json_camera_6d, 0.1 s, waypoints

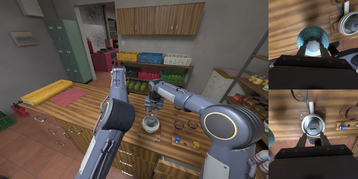R 123 165 615, 0 84 54, 95 17 -26, 47. L -89 84 657, 1 84 54, 76 34 -55, 46. Base. Camera 665, 0 -84 -54
{"right": {"position": [0.123, 0.165, 0.615], "rotation": [0.310, -0.513, 0.801, 0.951, 0.166, -0.262], "gripper": 0.047}, "left": {"position": [-0.089, 0.084, 0.657], "rotation": [0.650, -0.411, 0.639, 0.760, 0.344, -0.551], "gripper": 0.046}, "base": [0.000, 0.000, 0.000]}

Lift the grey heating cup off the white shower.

{"right": {"position": [0.124, 0.167, 0.617], "rotation": [0.310, -0.513, 0.801, 0.951, 0.166, -0.262], "gripper": 0.047}, "left": {"position": [-0.089, 0.082, 0.657], "rotation": [0.654, -0.408, 0.637, 0.756, 0.354, -0.550], "gripper": 0.036}, "base": [0.000, 0.000, 0.000]}
